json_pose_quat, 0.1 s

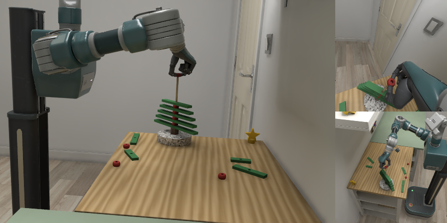R 416 196 264, -18 19 -97, 72 70 0, 8, tips 18 30 107, 18 62 108, 6 44 64, -10 42 57, -22 42 52. Base. Camera 450 -1143 409, -5 98 -21, 100 6 5
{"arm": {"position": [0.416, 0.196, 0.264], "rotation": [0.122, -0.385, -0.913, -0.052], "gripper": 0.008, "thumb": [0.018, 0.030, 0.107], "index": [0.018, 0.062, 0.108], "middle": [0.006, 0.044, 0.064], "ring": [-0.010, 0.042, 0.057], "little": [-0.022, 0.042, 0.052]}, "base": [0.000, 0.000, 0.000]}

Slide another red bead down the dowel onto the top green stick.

{"arm": {"position": [0.417, 0.196, 0.257], "gripper": 0.000, "thumb": [0.017, 0.032, 0.105], "index": [0.018, 0.057, 0.107], "middle": [0.006, 0.045, 0.064], "ring": [-0.010, 0.042, 0.058], "little": [-0.021, 0.042, 0.052]}}
